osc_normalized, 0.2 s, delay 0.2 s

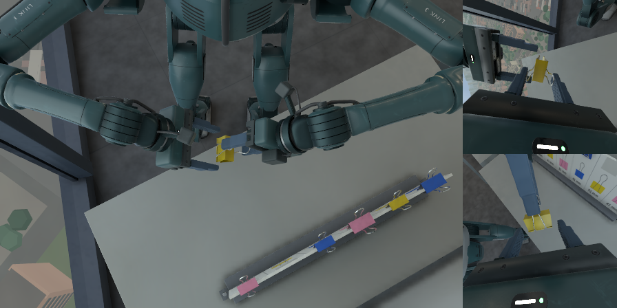R 377 -18 203, -1 71 -71, 100 1 -1, 69. L 376 34 218, 0 -71 -71, 0 71 -71, 48. Base. Camera 587 25 1003, -24 0 -97, -4 100 1

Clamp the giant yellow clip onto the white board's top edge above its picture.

[0.006, -0.279, 0.147, 0.000, 0.000, 0.000, -0.26, 0.180, 0.101, 0.045, 0.173, 0.265, 0.363, 0.35, 0.000, 0.000, 0.000]
